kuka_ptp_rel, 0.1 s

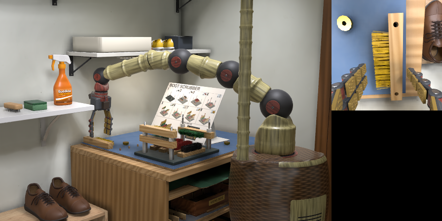R joints -41 59 8 39 -2 68 -160, 683 554 72, 10 3 -99, -37 93 -1, 81. Torso joints 198. Base. Camera -1406 1107 541, 91 -39 -17, -40 -92 1

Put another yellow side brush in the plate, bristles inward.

PTP_REL {A1 -0.06, A2 0.33, A3 0.00, A4 -0.17, A5 -0.01, A6 -0.15, A7 0.07}
